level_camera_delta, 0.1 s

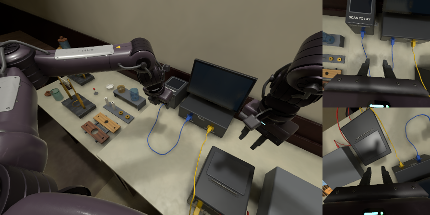R 264 389 226, 0 100 0, -56 0 83, 29. L 9 462 452, 22 93 29, 81 -1 -59, 38. Base. Camera 650, 0 73 68, 100 0 0

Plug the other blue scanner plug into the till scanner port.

R500500500 L461485500500500500500 B500500500
